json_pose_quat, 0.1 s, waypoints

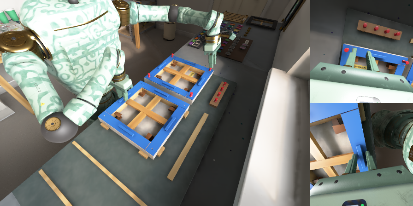R 330 -52 66, 0 1 -100, -100 1 0, 27. L 609 370 131, 31 0 -95, 0 -100 0, 29. Base. Camera 720 -350 562, -36 54 -76, 82 57 1
{"right": {"position": [0.330, -0.052, 0.066], "rotation": [0.003, -0.704, 0.710, 0.001], "gripper": 0.027}, "left": {"position": [0.609, 0.370, 0.131], "rotation": [0.000, 0.988, -0.002, 0.156], "gripper": 0.029}, "base": [0.000, 0.000, 0.000]}

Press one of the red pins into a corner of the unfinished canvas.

{"right": {"position": [0.330, -0.052, 0.086], "rotation": [0.001, -0.699, 0.715, 0.002]}, "left": {"position": [0.667, 0.374, 0.111], "rotation": [-0.005, 0.983, -0.003, 0.182]}}
